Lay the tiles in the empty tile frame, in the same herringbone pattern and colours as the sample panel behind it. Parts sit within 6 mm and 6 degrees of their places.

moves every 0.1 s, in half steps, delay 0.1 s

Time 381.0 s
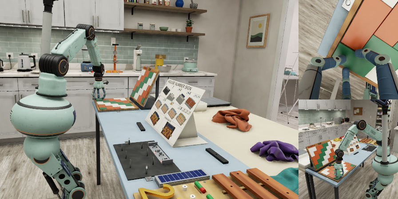C512 R397597705497599512534512407032t500486642i528509646m472509646e391469640

hold
hold
hold
hold
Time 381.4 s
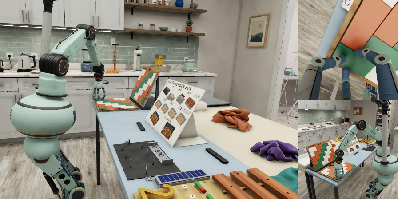C512 R397597705497599512534512407032t500486642i528509646m472509646e391469640

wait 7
R500498503i483494494
Rt500493502i490498496m512500496
R498492501t500474505i505510501m495510501
R500482500t500466505i519519501m481518501
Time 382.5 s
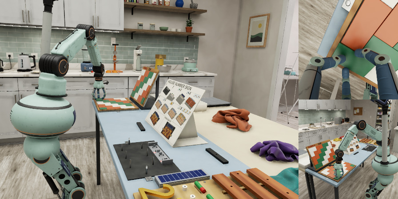C512 R397597706497599512534512407035t500482643i528509646m472509646e391469640

R500460497t500465502i524518500m476518500
R504442495i518512500m482512500
R507424489t500489499
R511418484
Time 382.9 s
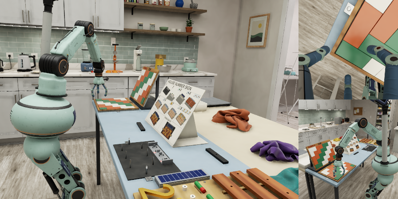C512 R398584705497599512534512407098t500443647i550528647m450528647e390461634

R512416483
R513416485
R511424484
R509434485
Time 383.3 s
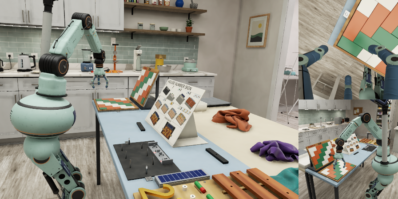C512 R400568702497599512534513407100t500442647i550529647m450529647e390453627

R508454491
R505476496
R502492499
hold
